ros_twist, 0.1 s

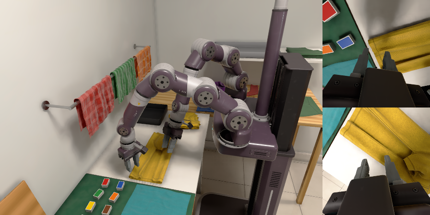R 359 134 857, 24 26 -93, 73 -68 0, 38. L 493 267 831, -2 -3 -100, -48 -88 4, 35. Base. Camera 114 988 1565, 26 -84 -48, -96 -27 -5

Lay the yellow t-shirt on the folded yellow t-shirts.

right_twist: {linear: {x: 0.003, y: 0.105, z: -0.011}, angular: {x: 0.01, y: -0.02, z: -0.66}}
right_gripper: {position: 0.038}
left_twist: {linear: {x: 0.014, y: -0.002, z: -0.025}, angular: {x: 0.00, y: 0.01, z: 0.58}}
left_gripper: {position: 0.035}
cmd_vel: {linear: {x: 0.000, y: 0.000}, angular: {z: 0.00}}
